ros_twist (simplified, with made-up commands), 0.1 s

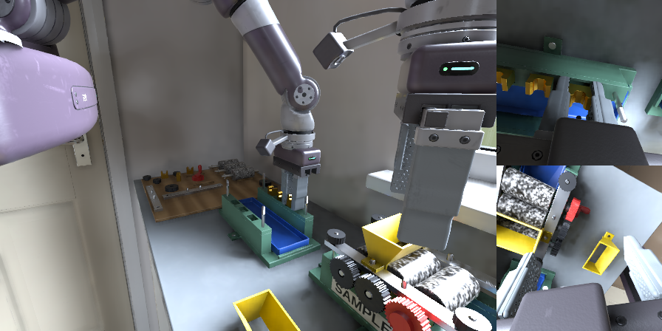R 403 -304 210, 0 0 -100, -81 -58 0, 94. L 495 -22 76, -1 0 -100, 1 -100 0, 23. Base. Camera 177 -414 304, 45 85 -28, 88 -47 0

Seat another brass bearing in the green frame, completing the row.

right_twist: {linear: {x: -0.007, y: -0.002, z: 0.002}, angular: {x: 0.00, y: 0.00, z: 0.00}}
right_gripper: {position: 0.094}
left_twist: {linear: {x: 0.004, y: -0.004, z: 0.047}, angular: {x: 0.00, y: 0.00, z: 0.00}}
left_gripper: {position: 0.000}
cmd_vel: {linear: {x: 0.000, y: 0.000}, angular: {z: 0.00}}
